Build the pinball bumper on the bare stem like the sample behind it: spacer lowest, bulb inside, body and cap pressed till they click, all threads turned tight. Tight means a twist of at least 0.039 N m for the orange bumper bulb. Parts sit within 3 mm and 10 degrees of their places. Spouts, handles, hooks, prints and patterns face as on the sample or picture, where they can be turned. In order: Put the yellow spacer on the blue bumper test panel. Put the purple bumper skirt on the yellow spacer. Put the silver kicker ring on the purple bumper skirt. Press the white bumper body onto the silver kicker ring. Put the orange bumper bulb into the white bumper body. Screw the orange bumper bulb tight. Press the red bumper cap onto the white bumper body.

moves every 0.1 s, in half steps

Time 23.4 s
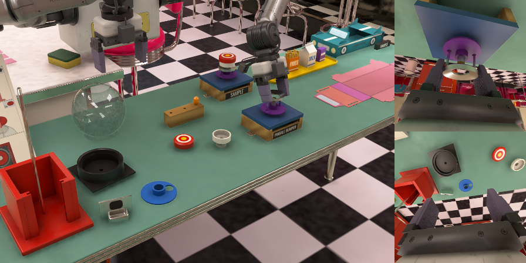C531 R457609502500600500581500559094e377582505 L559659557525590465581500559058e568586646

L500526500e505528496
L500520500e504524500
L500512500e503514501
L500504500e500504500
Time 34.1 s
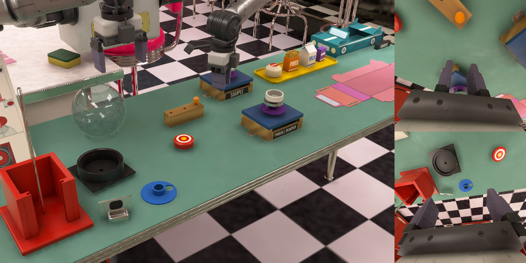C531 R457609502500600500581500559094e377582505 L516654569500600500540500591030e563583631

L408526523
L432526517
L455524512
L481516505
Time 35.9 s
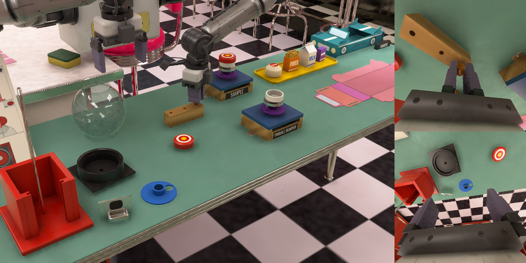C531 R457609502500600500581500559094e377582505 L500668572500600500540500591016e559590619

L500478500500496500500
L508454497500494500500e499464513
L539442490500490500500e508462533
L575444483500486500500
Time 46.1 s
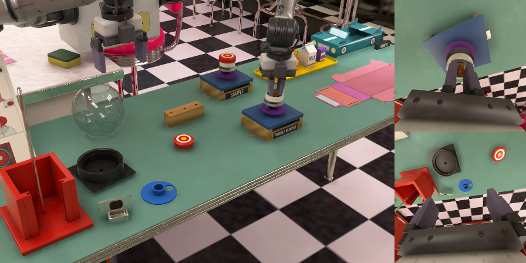C531 R457609502500600500581500559094e377582505 L558654559500600500600500497016e567591638

L499500498498610501497
L497500499500610500500e501504504
L497500499500610500500
L497500499500612500500
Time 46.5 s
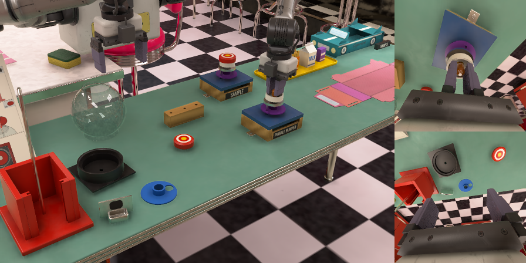C531 R457609502500600500581500559094e377582505 L558654559500600500569500428016e568593638

L497500499501612502500e501504502
L497500499501610502500
L497500499500610500500
L497500499500610500500
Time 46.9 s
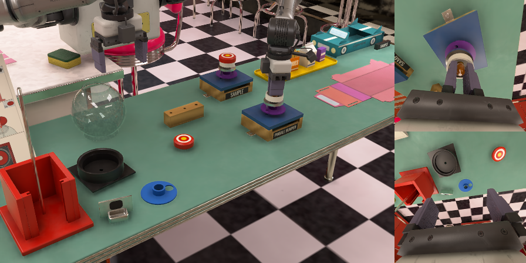C531 R457609502500600500581500559094e377582505 L558654559500600500498500400016e568595639

L497500499501610502500e501504502
L498500501501612502500
L496500501500612500500
L496500501500610500500e501502502
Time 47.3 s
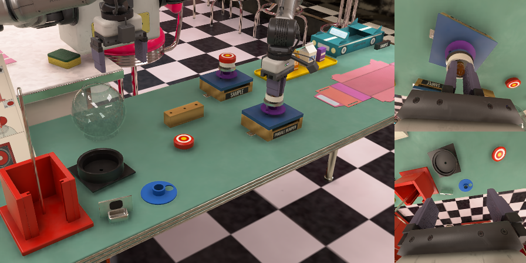C531 R457609502500600500581500559094e377582505 L558654559500600500435500424016e568596639

L498500501500610500500
L498500501501604502510
L498500501500568500509
hold
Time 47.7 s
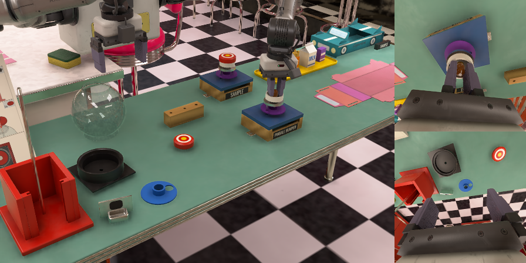C531 R457609502500600500581500559094e377582505 L558654558500600500400500491020e568597639

R500500500
hold
hold
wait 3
L500500500500458500500e499492496
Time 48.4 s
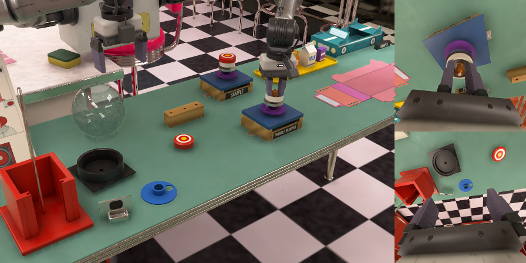C531 R457609502500600500581500559094e377582505 L558654559500600500400500492025e568597639

L500500500500414500500
L500498500500390500500
L500500500500390500500e499494496
L500500500500390500500
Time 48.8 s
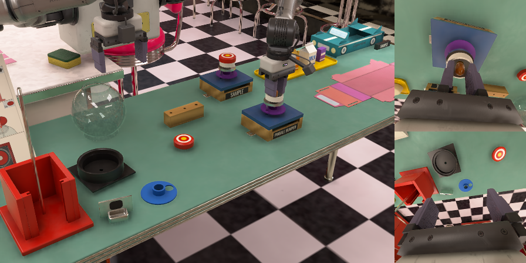C531 R457609502500600500581500559094e377582505 L558654559500600500427500431025e568596639

L500500500500390500500e498488501
L500500500500390500500
L500498500500390500500
L500498500500390500500e499494498
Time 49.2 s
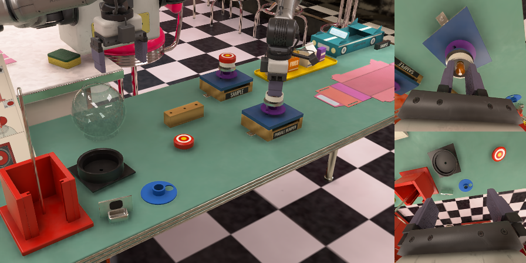C531 R457609502500600500581500559094e377582505 L558654559500600500496500400025e568595639

L500500500500388500500
L500500500500390500500e499492496
L500502500500390500500
L500500500500390500500e498490501
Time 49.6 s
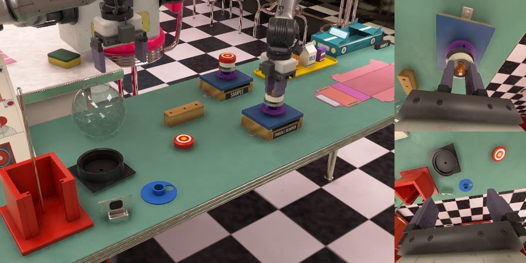C531 R457609502500600500581500559094e377582505 L558654559500600500560500420025e568593638

L500500500500390500500
L500500500500390500500
L500500500500388500500e498488501
L500500500500388500500
